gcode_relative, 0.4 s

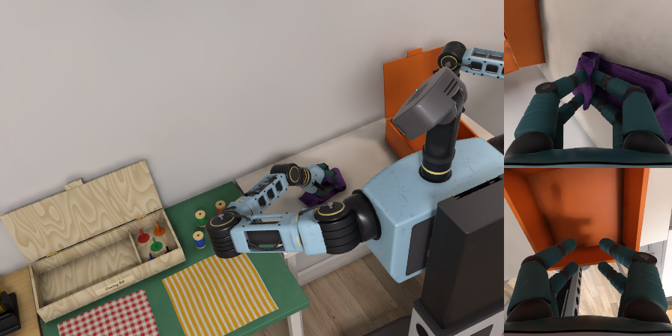R 412 -335 955, -1 1 -100, -26 -96 0, 28, tips 19 -22 131, 19 22 131, -19 22 131, -19 -22 131. L 453 42 836, 18 -74 -65, -14 63 -76, 1, tips 18 11 130, 19 -6 131, -19 -10 133, -19 9 131. Base. Camera -580 602 2042, 69 -21 -69, -40 -91 -12

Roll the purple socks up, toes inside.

T1 G91 G1 X0.0 Y0.0 Z0.0 A0.0 B0.0 C0.0 S28.3
T2 G91 G1 X-4.1 Y16.0 Z20.6 A5.9 B1.7 C-0.4 S52.4
T2 M100 (thumb) -0.3 31.6 7.1
T2 M100 (index) 0.0 -45.6 13.4
T2 M100 (middle) 0.0 -48.2 12.3
T2 M100 (ring) 0.0 45.2 12.6
